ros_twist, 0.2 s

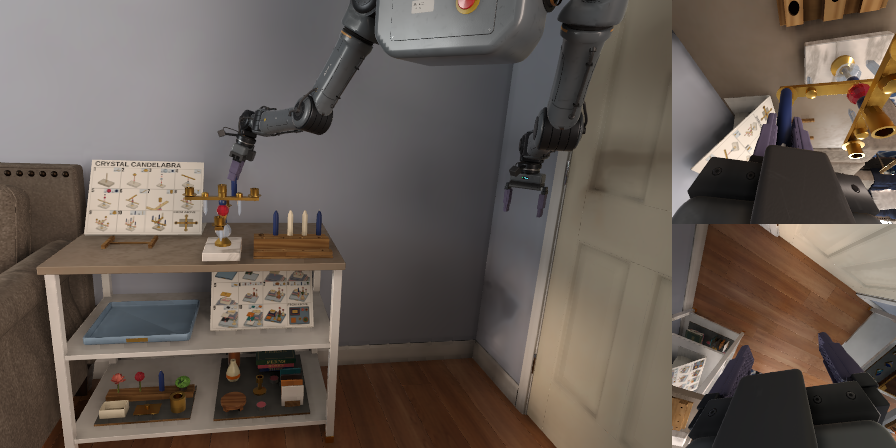R 533 -33 948, 0 0 -100, 0 -100 0, 94. L 55 842 986, -17 29 -94, -85 -52 0, 22. Base. Camera -938 -452 1225, 75 61 -24, 64 -77 5

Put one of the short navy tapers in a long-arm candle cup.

right_twist: {linear: {x: 0.000, y: 0.000, z: 0.000}, angular: {x: 0.00, y: 0.00, z: 0.00}}
right_gripper: {position: 0.094}
left_twist: {linear: {x: -0.060, y: 0.073, z: 0.040}, angular: {x: -0.01, y: -0.02, z: 0.18}}
left_gripper: {position: 0.012}
cmd_vel: {linear: {x: 0.000, y: 0.000}, angular: {z: 0.00}}
